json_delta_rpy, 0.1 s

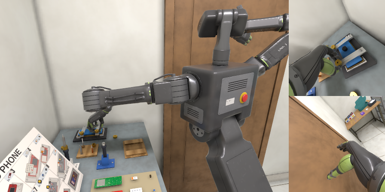R 216 -384 585, 82 -55 -15, -57 -80 -20, 96, tips 15 -12 123, 21 106 124, 4 106 125, -13 107 122, -28 104 102. L 499 434 62, -1 0 -100, -36 -93 0, 19, tips 14 -31 124, 23 -64 125, 7 -64 125, -10 -43 56, -22 -42 51. Base. Camera -446 625 578, 83 -46 -32, -49 -87 -2

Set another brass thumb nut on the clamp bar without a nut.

{"right": {"position": {"x": -0.4, "y": 0.3, "z": 0.1}}, "left": {"rotation": {"roll": 0.0, "pitch": 0.1, "yaw": -11.6}, "grip": 0.04}}
